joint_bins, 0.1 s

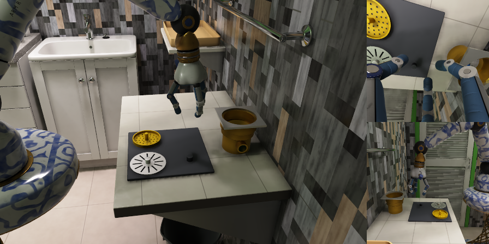R joints -37 35 -32 94 19 52 22, 564 108 137, 11 -4 -99, 92 -38 11, 47, tips 0 -47 147, 21 12 147, -21 12 147. Torso joints 511. Base. Camera 349 -609 528, 21 84 -50, 97 -24 1

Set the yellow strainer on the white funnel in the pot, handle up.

117 117 125 145 123 119 135 73 128 131 128 128 128 128 128 128 128 128 128 128 128
